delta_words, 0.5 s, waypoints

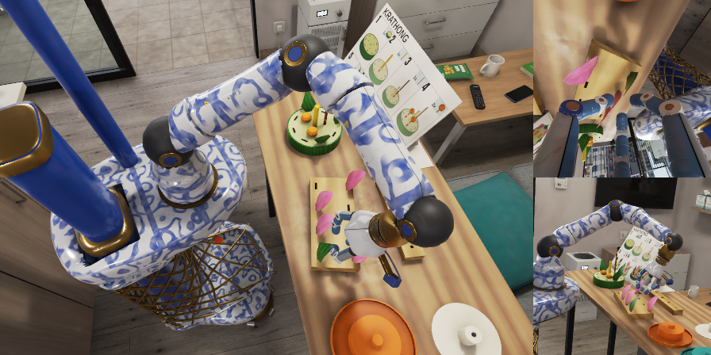R 132 667 265, -31 91 26, -94 -33 5, 27, tips 0 -22 147, 18 11 146, -19 10 147. Base. Camera 795, -4 84 54, 100 4 0

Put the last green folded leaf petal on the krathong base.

R left 35 down 62 ccw 1 open 1t500500500i500500500 B500500500
